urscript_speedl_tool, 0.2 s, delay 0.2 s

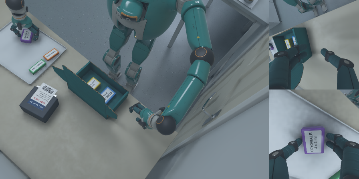R -377 1090 782, 0 100 0, 100 0 -3, 61, tips 0 -40 145, 12 39 147, -12 39 147. L 177 1006 354, -31 84 44, 48 54 -69, 34, tips 0 26 146, 12 -25 146, -12 -25 147. Base. Camera 1963, 15 89 42, 99 -17 0

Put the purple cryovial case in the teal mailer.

speedl(in_tool([0.000, 0.000, 0.000, 0.00, 0.00, 0.00]), a=5) # right
rq_move(161) # right
set_thumb([0.000, 0.017, 0.000]) # right
set_index([0.000, -0.016, 0.000]) # right
set_middle([0.000, -0.016, 0.000]) # right
speedl(in_tool([0.000, 0.000, 0.000, 0.00, 0.00, 0.00]), a=5) # left
rq_move(187) # left
set_thumb([0.000, 0.000, 0.000]) # left
set_index([0.000, 0.000, 0.000]) # left
set_middle([0.000, 0.000, 0.000]) # left
set_base([0.000, 0.000, 0.00])
